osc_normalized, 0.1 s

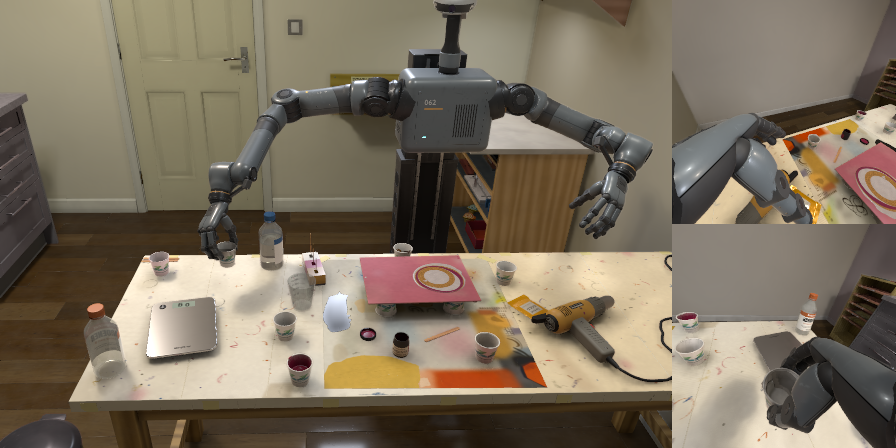R 434 -680 895, 26 32 -91, 77 -63 0, 42, tips 17 16 123, 26 75 124, 6 75 124, -13 41 62. L 558 245 1054, -10 -61 -79, -99 16 0, 96, tips 17 13 122, 29 -106 123, 6 -107 125, -18 -107 121. Base. Camera 1731 -464 1683, -88 6 -48, 6 100 1

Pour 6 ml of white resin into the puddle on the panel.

[-0.011, -0.083, -0.080, 0.006, 0.001, -0.027, 0.42, 0.000, 0.000, 0.000, 0.000, 0.000, 0.000, 0.000, 0.000, 0.000, 0.000, 0.000, 0.000, 0.000, 0.000, 0.000, 0.000, 0.000, 0.000, -1.00, 0.000, 0.000, 0.000, 0.000, 0.000, 0.000, 0.000, 0.000, 0.000, 0.000, 0.000, 0.000, 0.000, 0.000, 0.000]
